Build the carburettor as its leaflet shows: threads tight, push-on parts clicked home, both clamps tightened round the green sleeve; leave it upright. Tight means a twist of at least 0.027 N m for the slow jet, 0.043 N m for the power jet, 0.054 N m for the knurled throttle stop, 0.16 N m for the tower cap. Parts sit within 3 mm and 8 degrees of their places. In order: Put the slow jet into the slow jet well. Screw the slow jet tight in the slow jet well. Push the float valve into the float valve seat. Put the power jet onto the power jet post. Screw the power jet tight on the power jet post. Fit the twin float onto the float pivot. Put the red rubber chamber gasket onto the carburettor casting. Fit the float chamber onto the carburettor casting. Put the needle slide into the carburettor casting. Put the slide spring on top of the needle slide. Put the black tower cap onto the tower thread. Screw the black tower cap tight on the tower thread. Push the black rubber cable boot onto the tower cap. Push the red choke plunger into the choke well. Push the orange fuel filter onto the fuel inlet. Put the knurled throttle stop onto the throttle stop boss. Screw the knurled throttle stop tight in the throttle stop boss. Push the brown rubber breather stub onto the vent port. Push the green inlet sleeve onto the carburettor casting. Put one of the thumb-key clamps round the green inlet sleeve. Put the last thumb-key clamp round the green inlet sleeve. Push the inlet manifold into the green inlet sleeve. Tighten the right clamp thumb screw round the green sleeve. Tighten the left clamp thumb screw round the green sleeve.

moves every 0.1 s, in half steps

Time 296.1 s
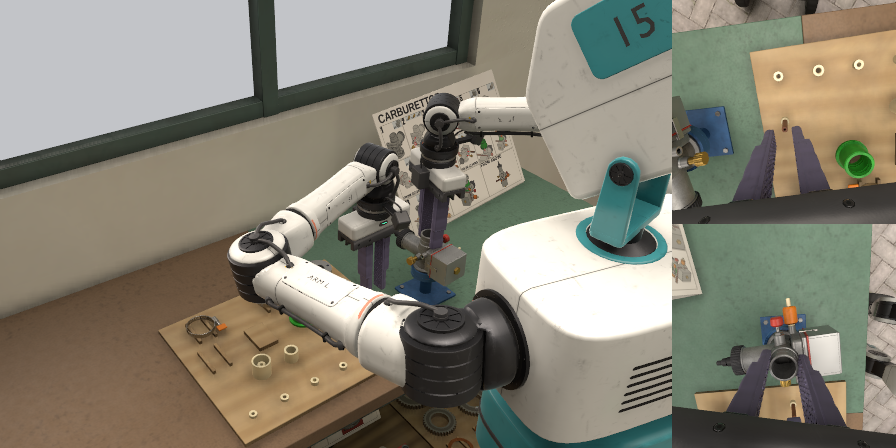C534 R546698531500600500539500408034e617622509 L517710508501600500420501440022e475650445

hold
hold
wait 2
L503502500
hold
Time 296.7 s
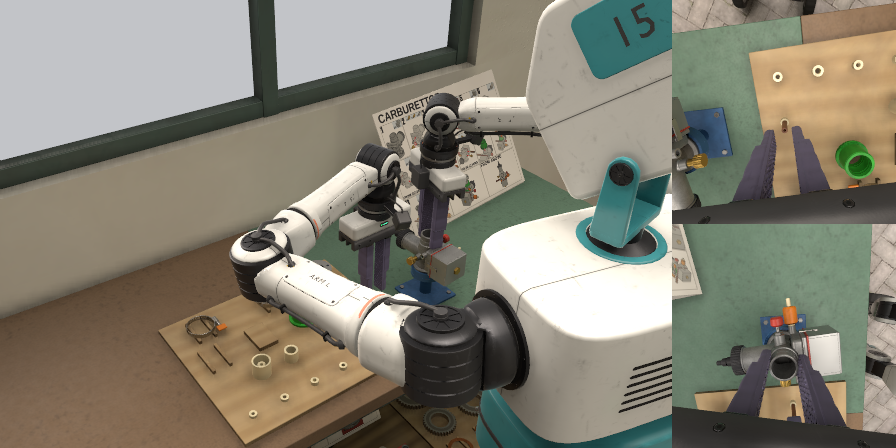C534 R546698531500600500539500408034e617622509 L518711508500600500420500439022e476650446

hold
hold
L499516499
L499530499500500503500
L497536500
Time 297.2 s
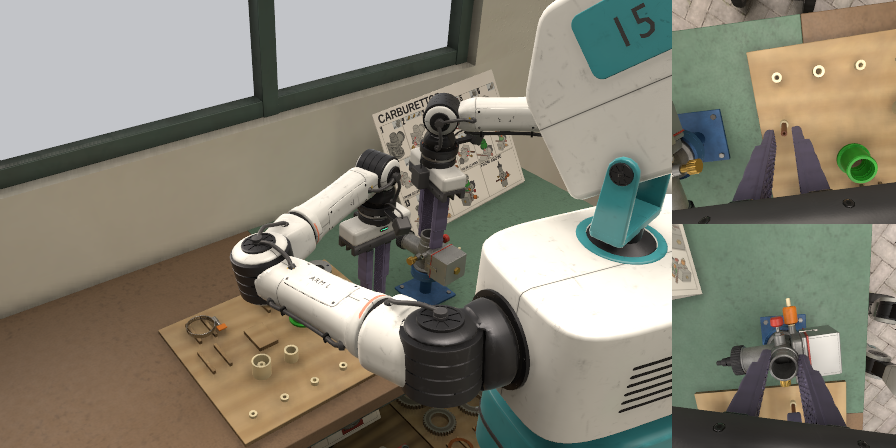C534 R546698531500600500539500408034e617622509 L517714508500600500420499439022e476651446

L500536500
L499530499
L500520500
L500510500
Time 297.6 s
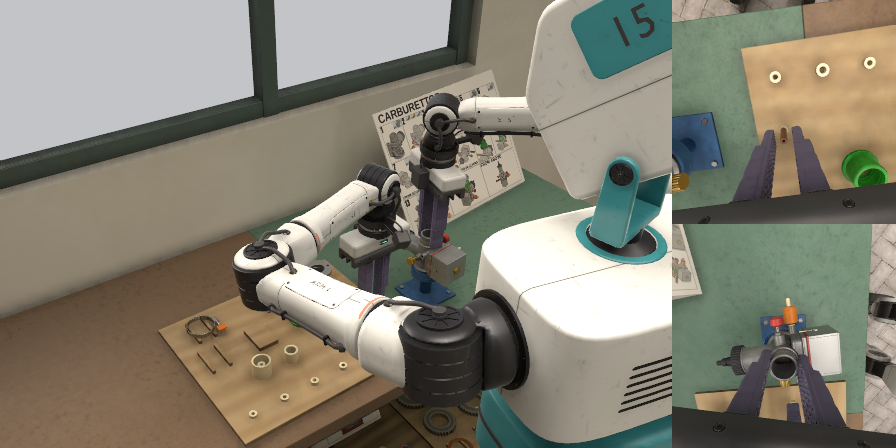C534 R546698531500600500539500408034e617622509 L517721508499600500420499439022e476654446

hold
hold
L500500500500502500478
hold
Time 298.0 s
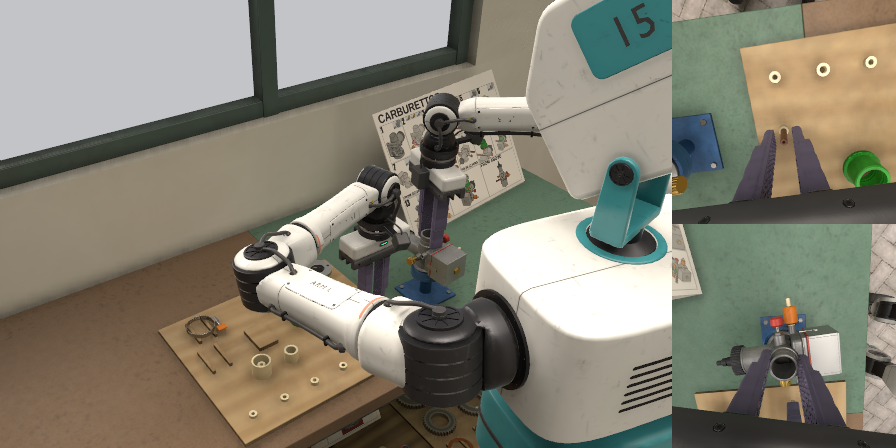C534 R546698531500600500539500408034e617622509 L517721508499600500420499440022e476655446

hold
hold
hold
hold
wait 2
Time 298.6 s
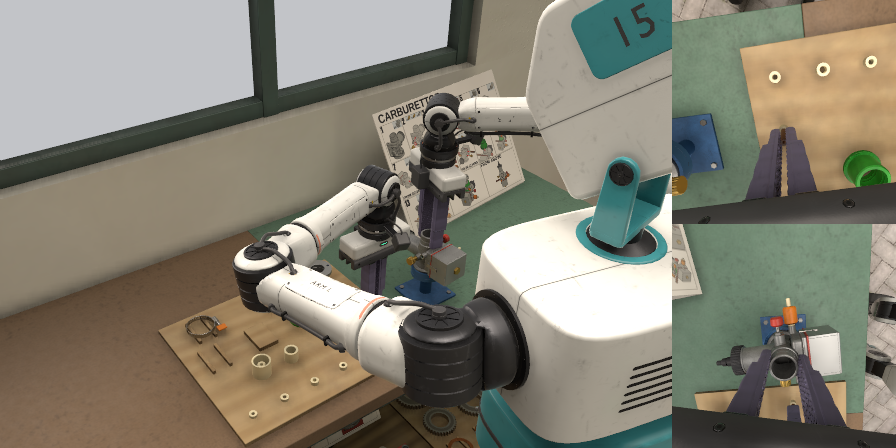C534 R546698531500600500539500408034e617622509 L517721508499600500420499440007e476655446

L500484500503496497500
L501468501504492493500
L504466501509482486500
L507474504515472478500
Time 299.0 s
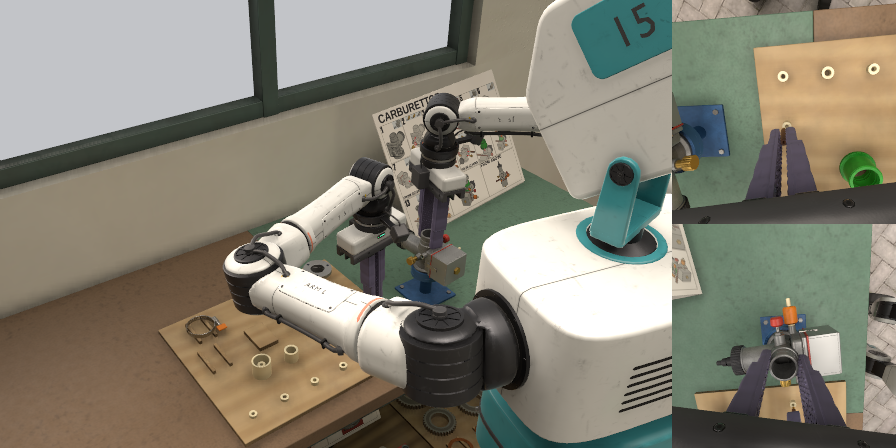C534 R546698531500600500539500408034e617622509 L518715509507600506427509432007e474653443

L510478504519466471500
L511480506518464466500
L511484506515464464500
L511486506513464462500
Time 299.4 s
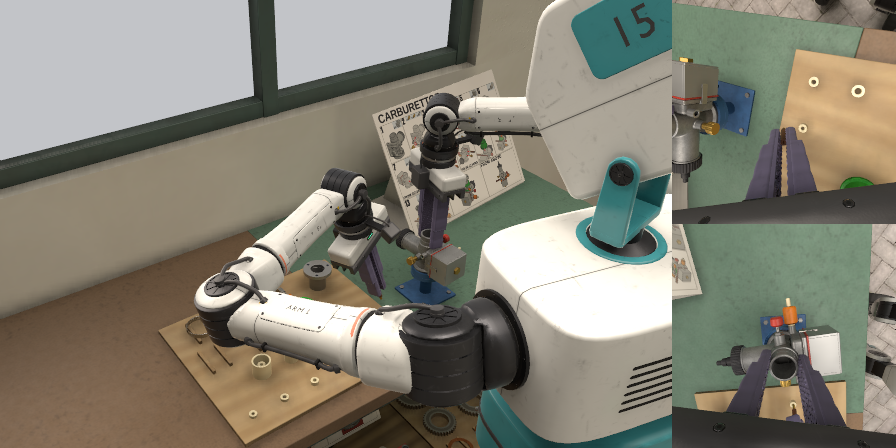C534 R546698531500600500539500408034e617622509 L520711510528593523453534418007e466657431

L513486504512466461500
L513486504509468461500
L513488504508468459500
L513490504506470458500
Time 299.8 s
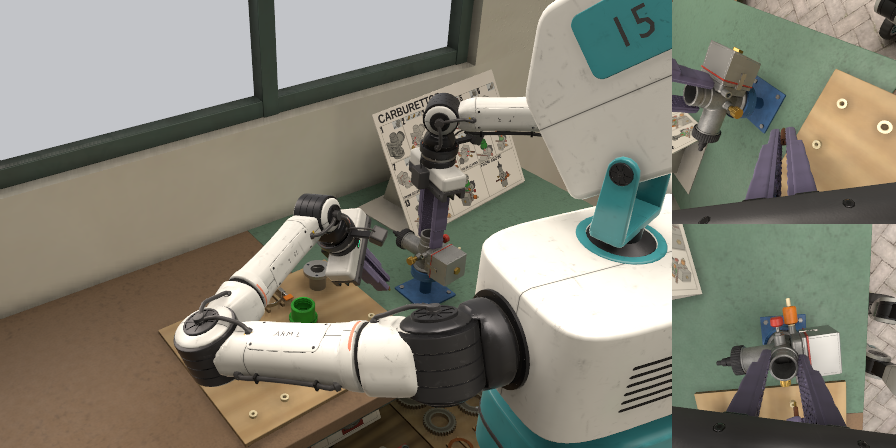C534 R546698531500600500539500408034e617622509 L523709511547580539488549414007e461663418

L513490504507472455500
L511490503504472455500
L511488503502474453500
L511488503501478452500
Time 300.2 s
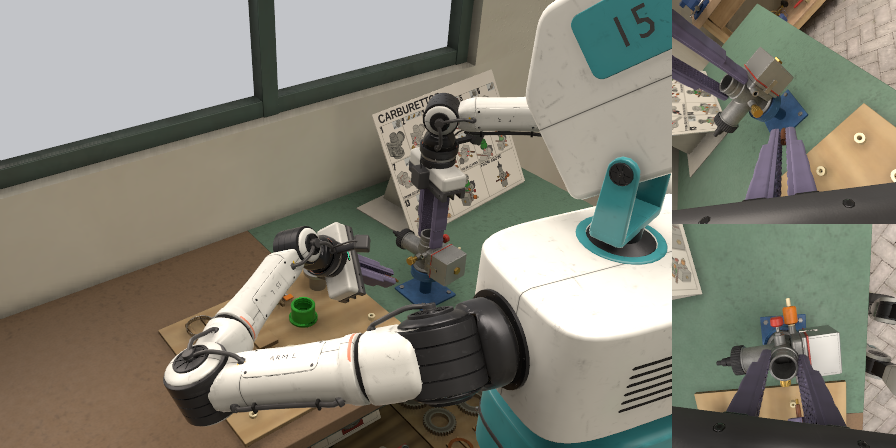C534 R546698531500600500539500408034e617622509 L526706512562559552524549416007e460668407

L510490504500480450500
L511490503500482450500
L511490503498484452500
L511490503497486450500
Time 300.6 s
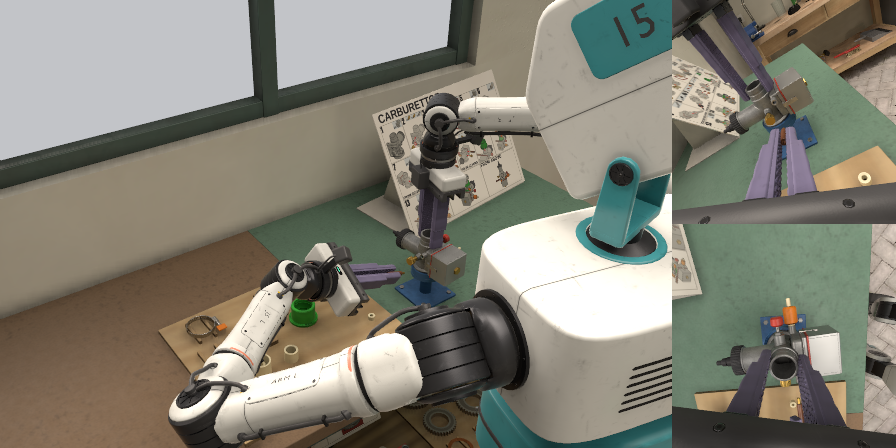C534 R546698531500600500539500408034e617622509 L528704513572534560550533420007e462676399

L511490503497488448500
L511490503497492448500
L511488503495494449500
L514490506494496453500
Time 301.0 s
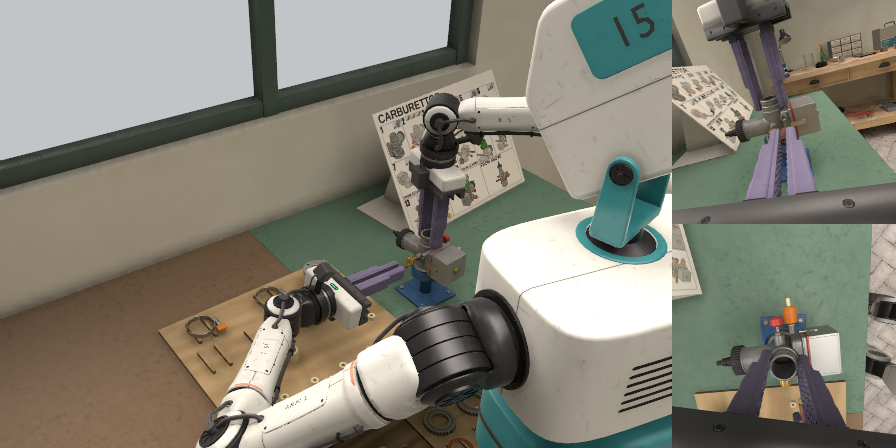C534 R546698531500600500539500408034e617622509 L530702513577507564564507423007e470688396

L521494513496498470500
L527498516499500487500
L518498513
L507500504
